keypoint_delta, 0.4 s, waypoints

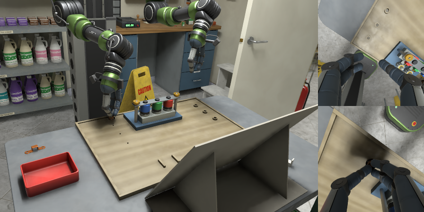R -141 467 845, 1 100 -1, 33 1 94, 0, tips 0 -7 145, 12 8 147, -12 6 147. L 168 337 1030, 0 100 0, -48 0 -88, 31, tips 0 25 146, 12 -23 147, -12 -23 146. Base. Camera 523, 3 45 89, 100 -7 0

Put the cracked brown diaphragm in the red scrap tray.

R444442378503498484502500484t500510495i500492496m500491496 L500500500497500495502500503t500500500i500500500m500499500 B500500500
